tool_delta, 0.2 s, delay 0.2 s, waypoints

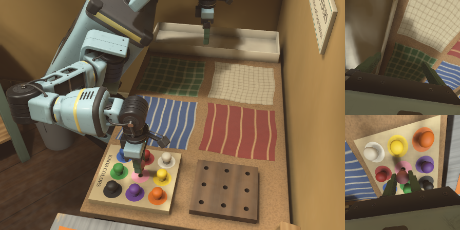R -105 857 719, 0 100 1, -18 1 -98, 31. L 128 768 1325, 0 100 0, -3 0 -100, 110. Base. Camera 1730, -1 67 74, 100 1 0

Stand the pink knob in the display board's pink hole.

R502502504500502500495 L500500500 B500500500
